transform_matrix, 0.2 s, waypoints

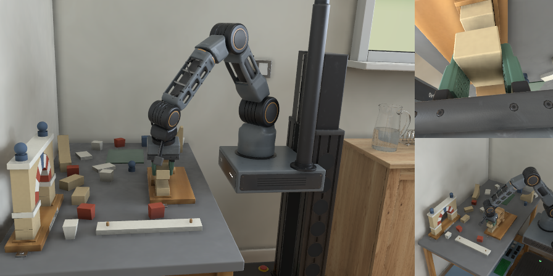R 424 211 101, 0 -26 -97, 100 -1 0, 40. Base. Camera 504 1375 510, -18 -95 -25, -98 17 5
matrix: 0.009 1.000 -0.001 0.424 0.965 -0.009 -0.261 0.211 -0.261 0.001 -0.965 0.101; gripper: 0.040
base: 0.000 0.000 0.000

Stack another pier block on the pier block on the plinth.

matrix: 0.008 1.000 0.000 0.422 0.966 -0.008 -0.260 0.206 -0.260 0.002 -0.966 0.085; gripper: 0.030
